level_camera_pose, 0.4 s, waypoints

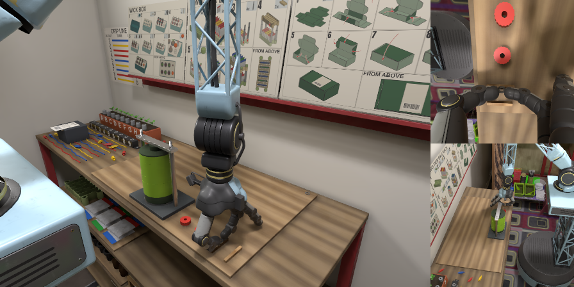R 6 469 525, 0 100 0, 69 -1 72, 8, tips 0 -18 158, 30 112 167, 0 14 160, -30 115 165. Base. Camera 1275, -1 38 93, 100 2 0
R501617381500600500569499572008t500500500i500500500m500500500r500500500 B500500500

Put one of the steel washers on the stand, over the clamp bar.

R498600386500600500569500572000t500503499i500499500m500496498r500491506
